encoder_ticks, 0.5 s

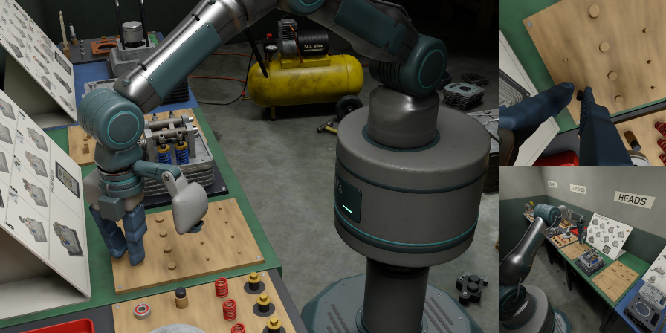R joints -23 49 68 0 62 -29, 664 269 17, 0 0 -100, -79 61 0, 17. Torso joints 53. Base. Camera 668 1071 635, -22 -83 -51, -96 27 -4
1786,2610,2821,2046,2758,1717,17,53,0,0,2048

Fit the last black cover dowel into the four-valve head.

1786,2610,2821,2046,2758,1717,7,53,0,0,2048
